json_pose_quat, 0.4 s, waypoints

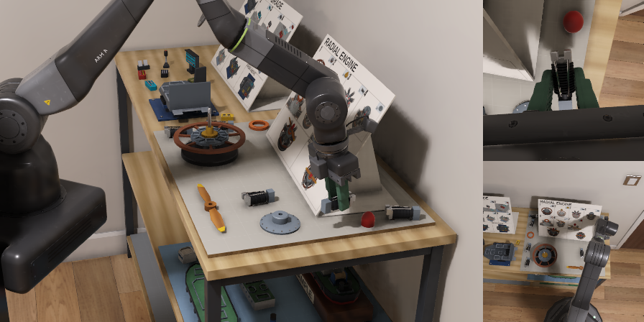R 286 -599 74, 16 -13 -98, -64 -77 0, 25. Base. Camera -1056 -923 836, 83 33 -44, 38 -93 1
{"arm": {"position": [0.286, -0.599, 0.074], "rotation": [0.034, 0.936, -0.336, 0.100], "gripper": 0.025}, "base": [0.000, 0.000, 0.000]}

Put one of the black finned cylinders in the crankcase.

{"arm": {"position": [0.314, -0.560, 0.150], "rotation": [0.031, 0.948, -0.299, 0.102], "gripper": 0.017}}
